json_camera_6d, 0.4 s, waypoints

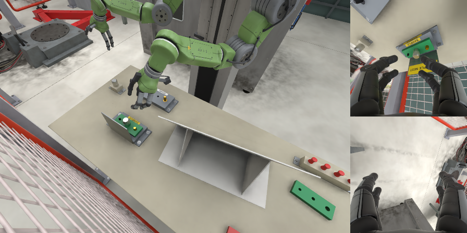R -454 -466 967, -40 34 85, -82 -54 -16, 126, tips 18 -74 147, 18 74 147, -18 74 147, -18 -74 147. L -154 -67 636, -51 53 68, 32 85 -42, 48, tips 18 33 147, 18 -31 147, -18 -31 147, -18 31 147. Base. Camera 643, 1 -58 -82
{"right": {"position": [-0.454, -0.466, 0.967], "rotation": [-0.406, 0.765, -0.499, -0.824, -0.543, -0.163], "gripper": 0.126, "thumb": [0.018, -0.074, 0.147], "index": [0.018, 0.074, 0.147], "middle": [-0.018, 0.074, 0.147], "ring": [-0.018, -0.074, 0.147]}, "left": {"position": [-0.154, -0.067, 0.636], "rotation": [0.798, 0.004, 0.603, 0.316, 0.848, -0.425], "gripper": 0.048, "thumb": [0.018, 0.033, 0.147], "index": [0.018, -0.031, 0.147], "middle": [-0.018, -0.031, 0.147], "ring": [-0.018, 0.031, 0.147]}, "base": [0.000, 0.000, 0.000]}

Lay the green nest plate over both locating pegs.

{"right": {"position": [-0.455, -0.465, 0.967], "rotation": [-0.407, 0.766, -0.499, -0.823, -0.544, -0.164], "gripper": 0.126, "thumb": [0.018, -0.074, 0.147], "index": [0.018, 0.074, 0.147], "middle": [-0.018, 0.074, 0.147], "ring": [-0.018, -0.074, 0.147]}, "left": {"position": [-0.165, 0.014, 0.499], "rotation": [0.685, -0.304, 0.662, 0.583, 0.774, -0.248], "gripper": 0.076, "thumb": [0.018, 0.046, 0.147], "index": [0.018, -0.046, 0.147], "middle": [-0.018, -0.046, 0.147], "ring": [-0.018, 0.046, 0.147]}, "base": [0.000, 0.000, 0.000]}
